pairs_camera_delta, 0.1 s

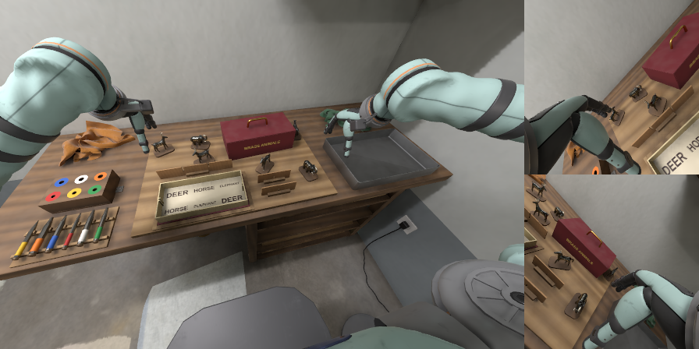R 201 -89 472, -3 64 76, -25 -75 62, 81, tips 13 -10 103, 18 89 104, 3 90 105. L -285 -96 440, -3 64 76, 25 75 -62, 81, tips 13 10 103, 18 -89 104, 3 -89 105. Base. Camera 516, 3 -64 -77

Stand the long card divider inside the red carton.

R: position x=+0 y=-1 z=-1 rotation rx=-0.1 ry=+0.0 rz=+0.1 | L: position x=+0 y=+13 z=+16 rotation rx=-0.1 ry=+0.1 rz=+0.0 | base forward=+0 left=+0 turn_left=+0.0
